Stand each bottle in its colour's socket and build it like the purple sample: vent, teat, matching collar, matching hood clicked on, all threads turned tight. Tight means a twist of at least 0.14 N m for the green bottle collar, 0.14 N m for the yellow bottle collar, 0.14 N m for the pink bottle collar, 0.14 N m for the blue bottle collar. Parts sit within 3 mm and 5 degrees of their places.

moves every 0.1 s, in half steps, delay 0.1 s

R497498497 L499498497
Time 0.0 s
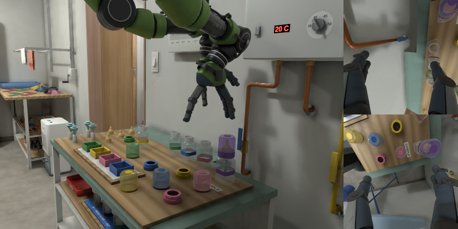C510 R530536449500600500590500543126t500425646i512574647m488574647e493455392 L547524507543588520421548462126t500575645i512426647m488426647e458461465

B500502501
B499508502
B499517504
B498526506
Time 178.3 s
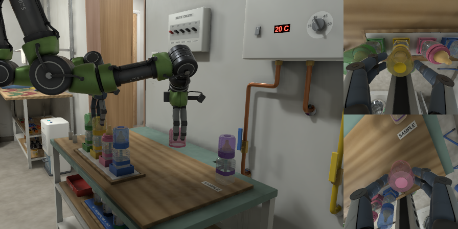C510 R503551468501600499513499401046t500468645i512531647m488531647e419509433 L430554520498600500550501413055t500536644i512464646m488464646e339511519

R377442563500490500500 L485394525501488498500
R374446564499488502500 L472404550501480498500t500501501
R374452564501488503500 L459432577500472500500
R372458566501488503500 L448466596500468500500
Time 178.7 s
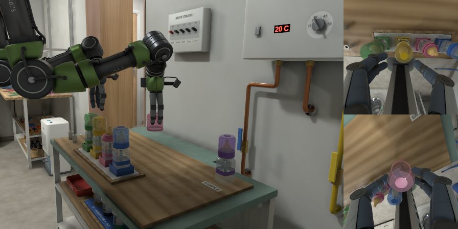C510 R483541478501600499520499402046t500468645i512531647m488531647e407511432 L428538524499600500556500417055t500536645i512464646m488464646e339511519

R371468568499488502500 L446496602500466500500
R369476567499488502500 L448518596503468499500
R369488567500488500500 L458530579503472499500
R372504566502486501500 L470534557503478499500
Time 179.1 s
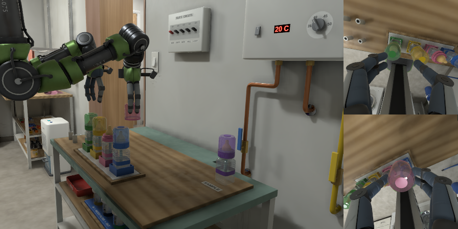C510 R463536489501600498526498404046t500468645i512531647m488531647e398511429 L420537540500600499570500428055t500537645i512464646m488464646e334511518

R392532556502486501500 L481528536502484501500
R421562538 L490520518502490501500
R454576522499492502500 L495510507
R478572509 L497506501
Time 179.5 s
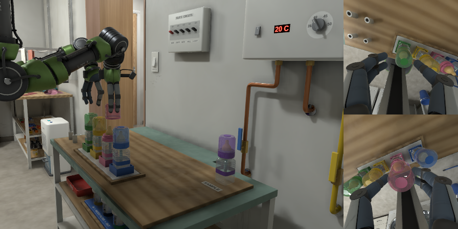C510 R446542498501600499533498405046t500468645i512531647m488531647e393511423 L417541546500600500576500435055t500537645i512464646m488464646e332511517

R490552503502498501500
R496532499
R496516499
hold
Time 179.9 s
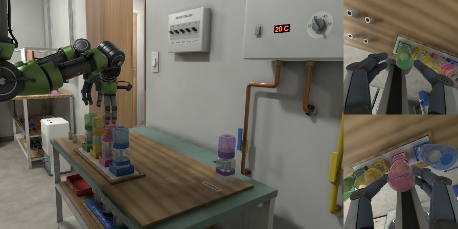C510 R445550499501600499534499406047t500468645i512531647m488532647e391511422 L417542546500600500576500435055t500537645i512464646m488464646e331511517

R498502499
hold
hold
hold
R499500497
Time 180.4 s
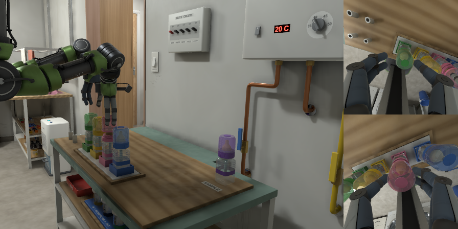C510 R445551499501600499534499406048t500467645i512532647m488532647e391511422 L417542546500600500576500435055t500537645i512464646m488464646e331511517

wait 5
R501500498 L499500497
hold
hold
L499498497
hold
hold
R498500499t500508499i500494499
R498506499t500504499i500497499m500497499
R498512499499500502500t500499500i500501500m500501500
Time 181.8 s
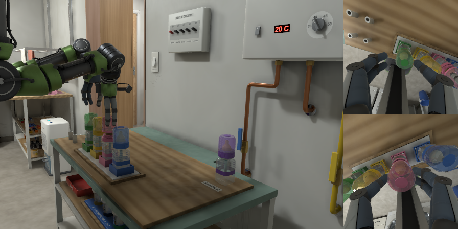C510 R445551499501600499534499406048t500467645i512532647m488532647e391511422 L417542546500600500576500435055t500537645i512464646m488464646e331511517

R498516499499506502500t500500499i500499500m500500501
R498516499499514502500t500501500i500499500m500499500
R498512499500530500500t500501500
R498510499500544500500t500506500i500495499m500495499
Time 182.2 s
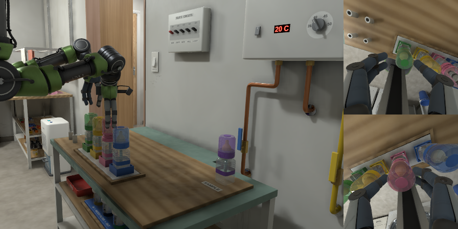C510 R445554499500600499530499405051t500466645i512533647m488533647e391511421 L417542546500600500576500435055t500537645i512464646m488464646e331511517

R500506500500556500500t500511498i500491498m500492498
R500506500500560500500t500513497i500490498m500490498
R500506500503556499500t500511498i500491498m500491498
R498508499503548499500t500512498i500490498m500490498
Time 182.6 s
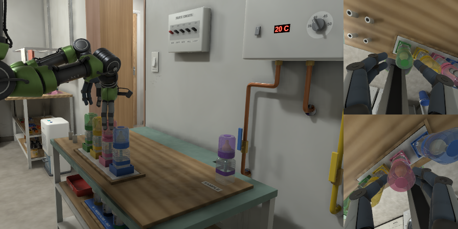C510 R445555499499600498500498400048t500467645i512532647m488532647e388511418 L417542546500600500576500435055t500537645i512464646m488464646e331511517

R498510499501532498500t500522494i500482496m500482496
R498514499t500531488i500474492m500474492
R498516499t500531488
R499522497500502500500t500531488i500473492m500473492
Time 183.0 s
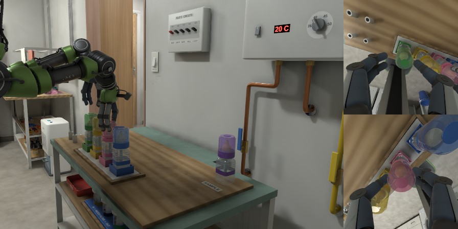C510 R445557499499600499483499401046t500469644i512532646m488532646e388510416 L417542546500600500576500435055t500537645i512464646m488464646e331511517

R499528497t500530489
R499534497m500474493
R497534497
R498528495
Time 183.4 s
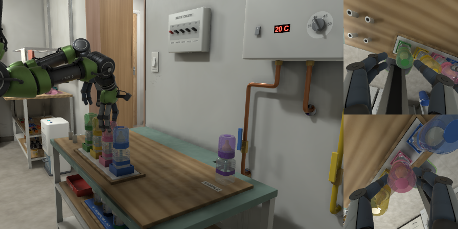C510 R445557499500600499482499402046t500469644i512532646m488532646e388510416 L416542546500600500576500435055t500537645i512464646m488464646e331511517

R499508496
R499486496
R499476497
R499470497
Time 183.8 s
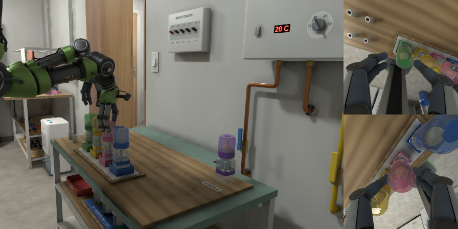C510 R445557499499600499482498402046t500469644i512532646m488532646e388510416 L417542546500600500576500435055t500537645i512464646m488464646e331512517

hold
hold
hold
R498496499
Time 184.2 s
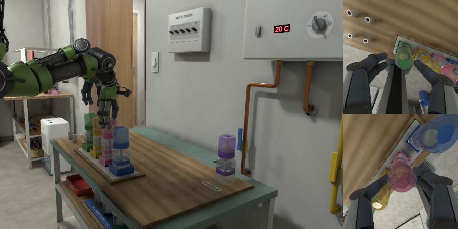C510 R445553499499600499482499402046t500469644i512532646m488532646e388510416 L417542546500600500576500435055t500537645i512464646m488464646e331512517

hold
hold
hold
R498510499t500528490i500475493m500475493 L487490514t500503500i500497500m500497500
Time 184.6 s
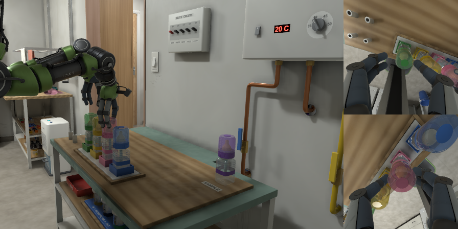C510 R445553499499600499482499402046t500469644i512532646m488532646e388510416 L417542546500600500576500435055t500537645i512464646m488464646e331511517

R498520499t500522494i500480495m500480495 L474482533
R498524499t500517496i500484497m500484497 L454486560t500503500
R498518499t500512498i500489498m500489498 L441498579
R498510499t500505499i500496499m500496499 L433518591
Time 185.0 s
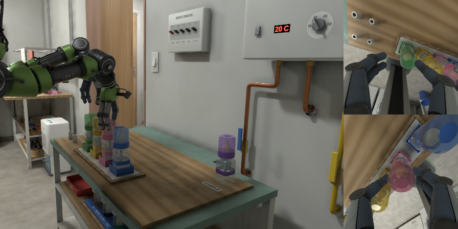C510 R445556499499600499482499402047t500468644i512532646m488532646e388510416 L412540552500600500576500435060t500539645i512462646m488462646e332511517

Rt500500499i500501500m500501500 L429532594
Rt500499499i500502500m500502500 L435544585
R499496497t500498500i500503500m500503500 L445552572
R499472497t500497500i500504500m500504500 L462552550
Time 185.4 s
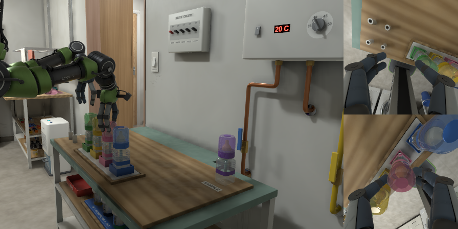C510 R445557499499600499482499402051t500466644i512534646m488534646e387510416 L402545567500600500576500435061t500540645i512462646m488461646e332511517

R499444497t500494501i500505500m500505500 L474546531
R501410498 L486532516
R505390491t500496501m500502500 L492520506
R526400467 L497510501
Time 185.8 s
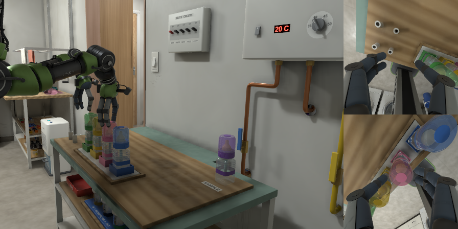C510 R445548499499600499482499402061t500461645i512538646m488539646e389511418 L398552572500600500576500435061t500540645i512461646m488461646e332511517

R550426435
R571458410
R582482397
R585500394
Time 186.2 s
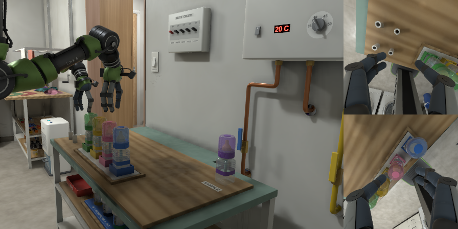C510 R453536489499600499482499402062t500460645i512539646m488539646e388511421 L398554573500600500576500435061t500540645i512461646m488461646e332511517

R586510392501500498500
R586520392
R585526394
R585534396
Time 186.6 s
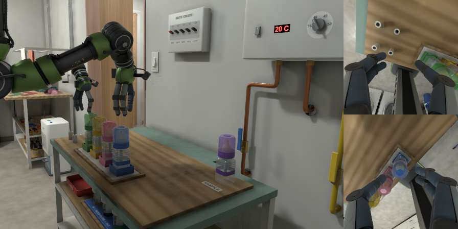C510 R467538472499600500482500402062t500460645i512539646m488539646e390511425 L398553572500600500576500435061t500540645i512461646m488461646e332511517

R581542399
R574550407
R563554420
R545552444
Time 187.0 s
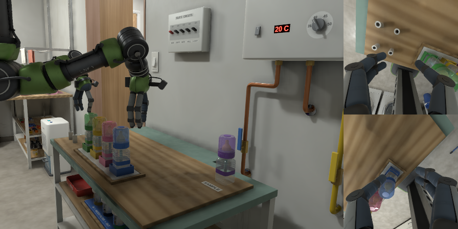C510 R480545457499600500482500402062t500460645i512539646m488539646e396511428 L398553572500600500576500435061t500540645i512461646m488461646e332511516

R528548463
R514534479
R505522491
hold
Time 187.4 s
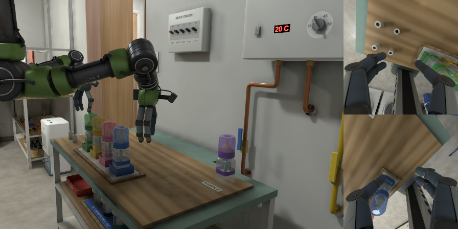C510 R485552451499600500482500402062t500460645i512539646m488539646e398511428 L398553572500600500576500435061t500540645i512461646m488461646e332511516

hold
R498500499
hold
hold
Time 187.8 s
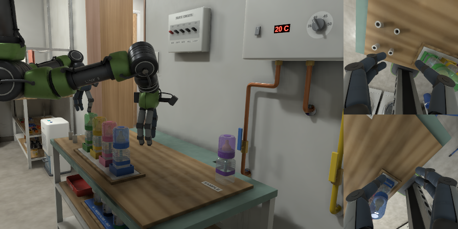C510 R486553451500600500482500402062t500460645i512539646m488539646e398512428 L398553572500600500576500435061t500540645i512461646m488461646e332511516

hold
hold
hold
hold
